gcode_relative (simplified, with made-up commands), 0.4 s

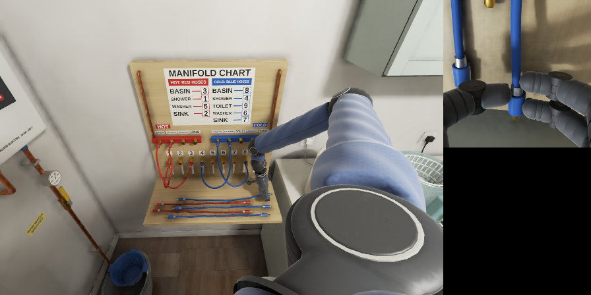R 446 -823 30, -17 -19 -97, 72 -69 1, 9, tips 0 -17 158, 15 12 160, -15 17 160. Base. Head -48 37. Camera 113 -77 965, 53 -59 -60, -74 -67 0

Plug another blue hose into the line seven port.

G91 G1 X-10.5 Y21.4 Z27.3 A-0.6 B-2.5 C14.1 S0.0
M100 (index) 0.0 -1.0 -0.1
